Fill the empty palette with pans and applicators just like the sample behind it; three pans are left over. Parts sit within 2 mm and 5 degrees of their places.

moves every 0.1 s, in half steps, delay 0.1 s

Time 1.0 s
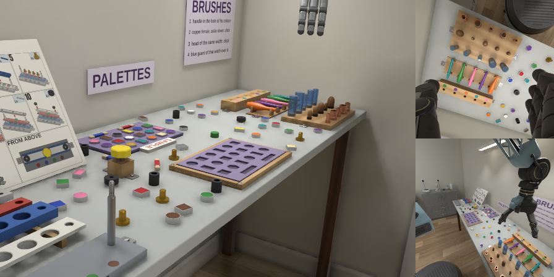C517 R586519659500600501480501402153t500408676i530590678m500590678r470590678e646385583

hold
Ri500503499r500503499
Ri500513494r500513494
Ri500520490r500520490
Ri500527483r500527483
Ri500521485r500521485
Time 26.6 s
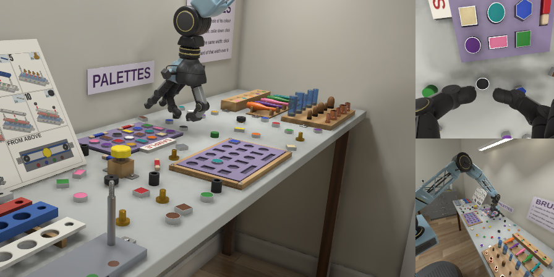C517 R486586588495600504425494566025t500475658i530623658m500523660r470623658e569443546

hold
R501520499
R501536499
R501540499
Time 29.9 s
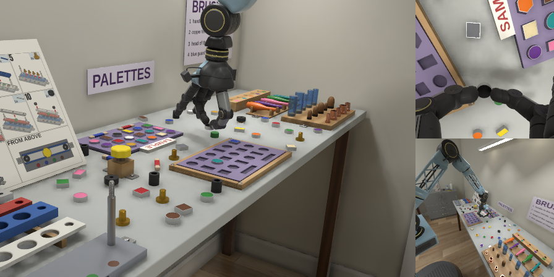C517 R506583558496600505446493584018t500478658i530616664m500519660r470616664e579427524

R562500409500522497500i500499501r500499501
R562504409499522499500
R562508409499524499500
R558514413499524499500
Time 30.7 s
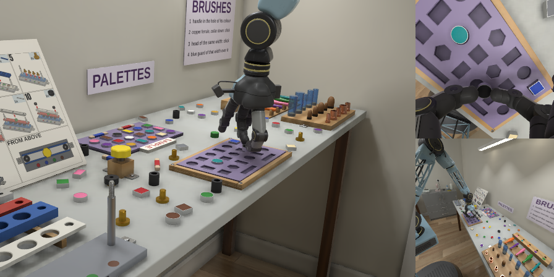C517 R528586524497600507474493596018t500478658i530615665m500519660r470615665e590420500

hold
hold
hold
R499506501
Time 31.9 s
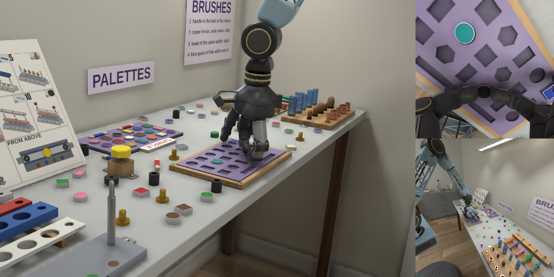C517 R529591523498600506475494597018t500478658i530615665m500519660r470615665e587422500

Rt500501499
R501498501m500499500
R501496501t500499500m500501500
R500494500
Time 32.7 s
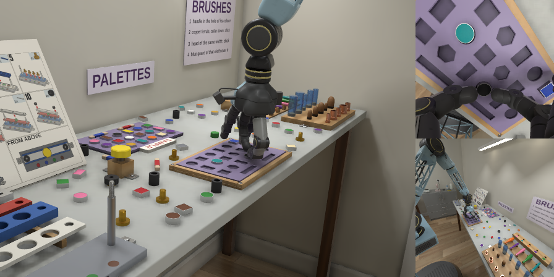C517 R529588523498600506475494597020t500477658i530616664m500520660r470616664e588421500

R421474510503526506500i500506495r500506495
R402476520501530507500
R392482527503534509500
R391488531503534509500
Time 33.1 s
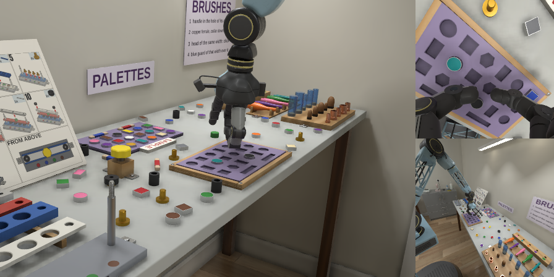C517 R515583525496600507491492599018t500478658i530624658m500519660r470624658e586423497

R391494528504534510500
R389496527504534510500
R389500521506534509500
R388504514506534509500
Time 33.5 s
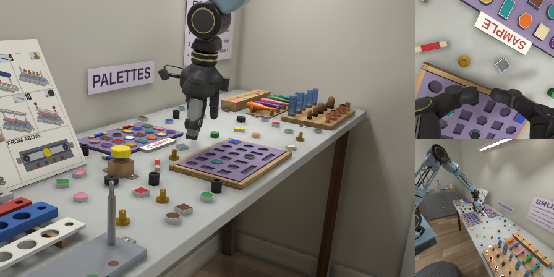C517 R493581531492599511516490598018t500478658i530624657m500519660r470624657e576433493

R387508504506534509500
R388508494506536509500
R393512473507536507500
R403516452507534507500
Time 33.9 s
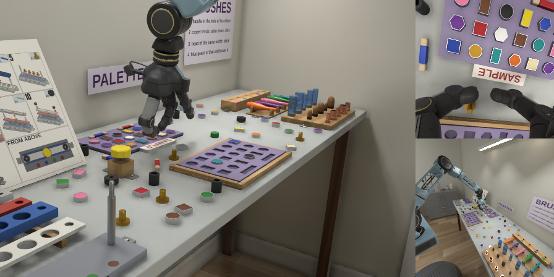C517 R470582532491598516540488591018t500478658i530624657m500519660r470624657e565449487

R420518427507532507500
R439518414507532507500
R460514416507528507500
R477512433506522506500
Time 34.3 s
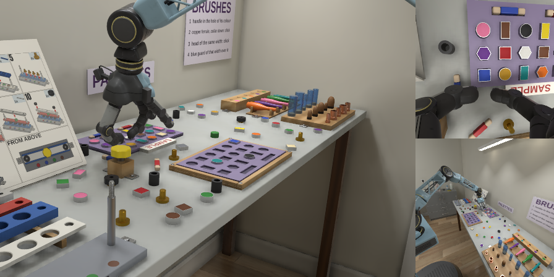C517 R453585520493597523561486578018t500478658i530624657m500519660r470624657e558467476

R492506463503512503500
hold
hold
hold
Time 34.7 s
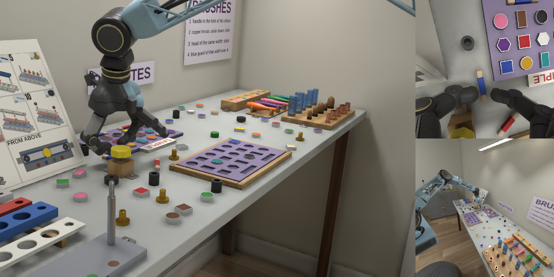C517 R450587511493596526569486571018t500478658i530624657m500519660r470624657e558473470

hold
R501518499
R501534499
R501538499
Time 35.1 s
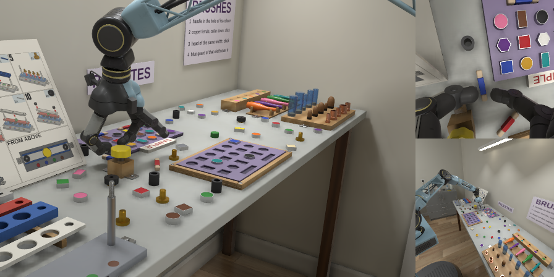C517 R450587510493596526569486571018t500478658i530624657m500519660r470624657e558473470

R500526500
R500514500
R500506500
hold
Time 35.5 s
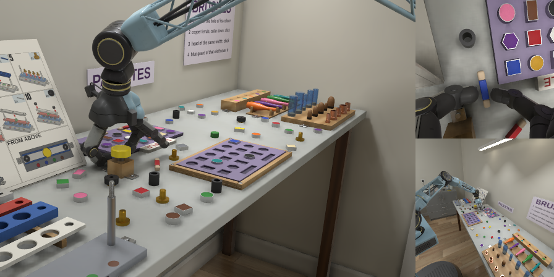C517 R450594510493596526569486571017t500478658i530624657m500519660r470624657e557476469

Rt500503500m500496500
Rt500504500m500495500
Rt500504500m500495500
Rt500504500m500495500
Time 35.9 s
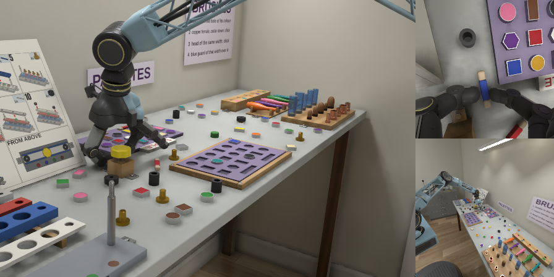C517 R450594510493596526569486571011t500481658i530624657m500515660r470624657e557476469

Rt500503500m500495500
Rt500499500m500499499
Rt500499499i500496503m500498498r500496503
Ri500494505m500499498r500494505
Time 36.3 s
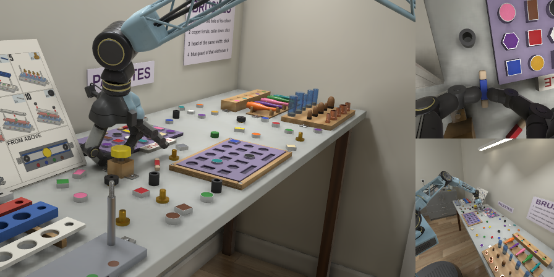C517 R450594510493596526569486571008t500482658i530624657m500513660r470624657e557476469

Rt500502499i500494505m500498499r500494505
Ri500496504m500498500r500496504
Ri500497502r500497502
hold
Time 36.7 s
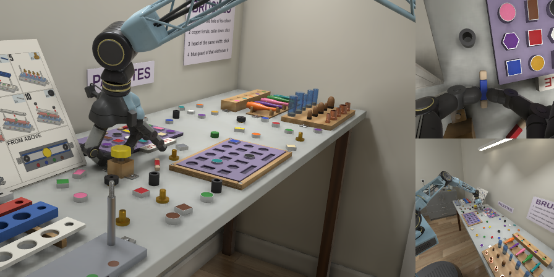C517 R450594510493596526569486571007t500483657i530618663m500512660r470618663e557476469

Ri500499500r500499500
Ri500499500r500499500
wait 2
R500498500
R500494500
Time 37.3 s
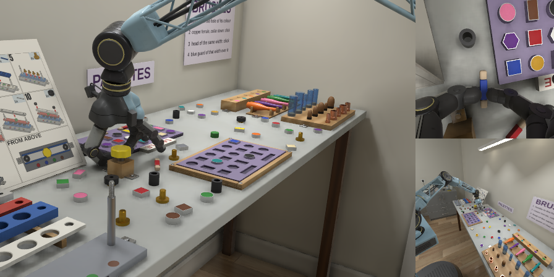C517 R450594510493596526569486571007t500483657i530615664m500512660r470615664e557476469

R500488500
R501482501500498500500t500501500
R503470509500490500500m500498499
R505460517500480500500
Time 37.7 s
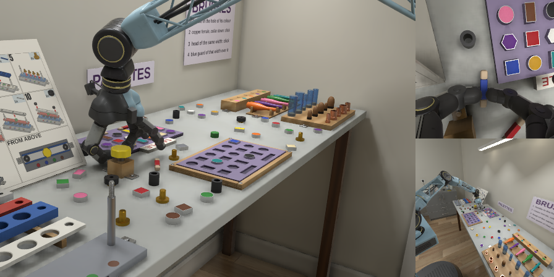C517 R450592510493596526568486572005t500483657i530615664m500512660r470615664e557475469

R512444527500472500500
R518434533500466500500
R529430533500462500500
R542438532500462500500
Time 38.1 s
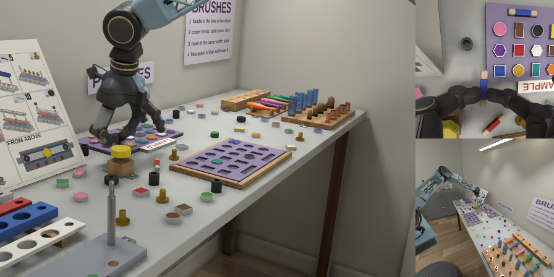C517 R452581515488596524554486583005t500483658i530615664m500511660r470615664e561463473

R558450528500462500500
R568464524500462500500
R576480521501462499500
R582492515501462499500
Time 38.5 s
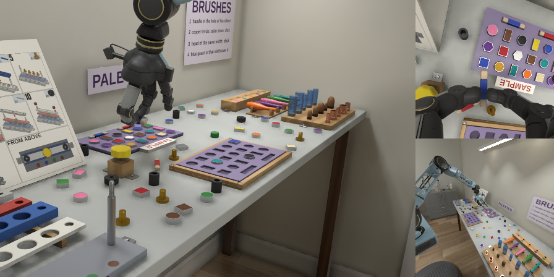C517 R463571520481596520530486594005t500483658i530615664m500511660r470615664e571445479

R583500511500462500500
R583502511499464499500
R583506511499464499500
R582508510500462497500
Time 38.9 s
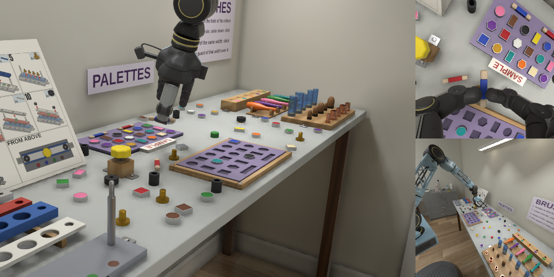C517 R479570523476596515504485599005t500483658i530615664m500511660r470615664e581430488

R582508510499462499500
R582508510500462500500
R582510510500462500500
R582510507499462499500
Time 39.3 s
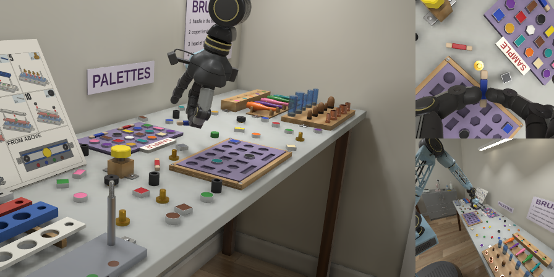C517 R495572525473596509478485596005t500483658i530615664m500511660r470615664e589420500

R581512508499464499500
R581514508499464499500
R581518505499462499500e527480565
R579520507499462499500e525484560
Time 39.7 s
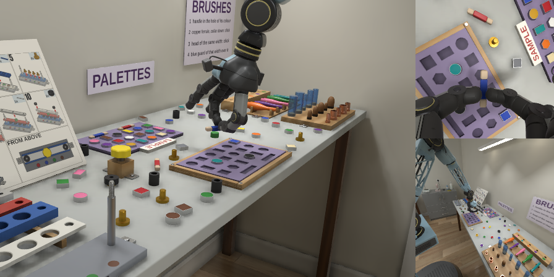C517 R512575526472596502453484587005t500483658i530615664m500511660r470615664e597414514

R579524504499462499500e520490561
R576526504499462499500e516494568
R574530501499464499500e509500569
R569532500499464499500
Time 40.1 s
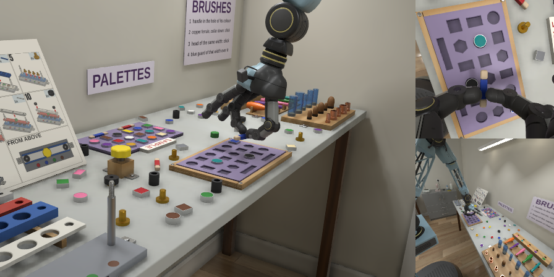C517 R528579526473596495432484571005t500483658i530615664m500511660r470615664e601411526

R558530497499468499500
R544524499499474499500
R525516498499486499500
R513506499500494500500
